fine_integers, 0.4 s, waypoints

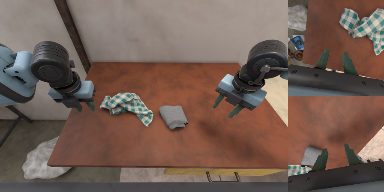R 432 -287 960, 0 0 -100, -71 -70 0, 46. L 439 210 963, 10 1 -100, 3 -100 0, 36. Base. Head 0 50. Camera 175 0 1342, 64 0 -77, 0 -100 0
43249,-28708,95976,28948,-12122,-44,4633,43872,20981,96259,-31336,-476,-1523,3616,0,0,0,-4,8724

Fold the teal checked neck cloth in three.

43258,-28740,95961,28951,-12125,-50,4633,43880,20950,96256,-31331,-475,-1519,3616,-571,3811,0,-7,8726
